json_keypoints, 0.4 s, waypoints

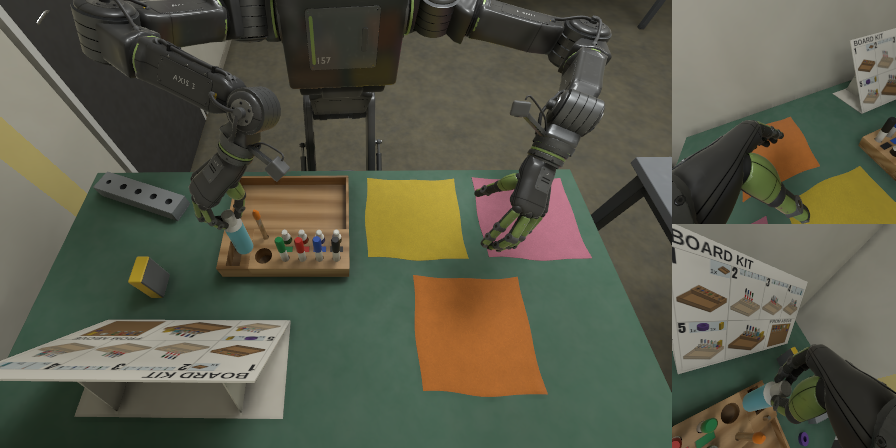R 511 -239 225, 0 -4 -100, 53 -85 3, 16, tips 16 30 125, 24 60 125, 6 61 125, -10 43 56, -22 42 51. L 522 257 203, -5 -46 -89, -99 11 0, 96, tips 15 12 123, 21 -106 124, 4 -106 125, -13 -107 122, -28 -104 102. Base. Camera 858 -33 760, -51 0 -86, 4 100 -2
{"right": {"points": [511.3, -234.5, 345.4, 501.8, -224.2, 224.9, 520.8, -254.3, 226.0], "thumb": [15.8, 30.1, 124.5], "index": [24.1, 60.2, 125.2], "middle": [5.8, 61.2, 125.5], "ring": [-10.0, 42.8, 55.7], "little": [-21.7, 41.6, 50.6]}, "left": {"points": [528.2, 312.3, 309.8, 464.5, 263.9, 203.2, 579.7, 250.6, 203.5], "thumb": [15.1, 12.0, 123.1], "index": [21.1, -105.6, 124.2], "middle": [4.0, -106.2, 125.3], "ring": [-12.5, -106.9, 121.5], "little": [-28.1, -104.4, 102.2]}, "base": [0.0, 0.0, 0.000]}

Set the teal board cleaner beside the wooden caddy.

{"right": {"points": [512.8, -201.7, 313.9, 507.0, -196.9, 193.7, 517.9, -214.7, 194.3], "thumb": [15.8, 51.1, 117.5], "index": [22.0, 52.7, 121.8], "middle": [5.4, 48.8, 119.8], "ring": [-10.2, 43.0, 55.4], "little": [-21.3, 41.6, 50.6]}, "left": {"points": [528.3, 312.9, 309.4, 464.7, 264.5, 202.8, 579.9, 251.2, 203.1]}, "base": [0.0, 0.2, 0.000]}
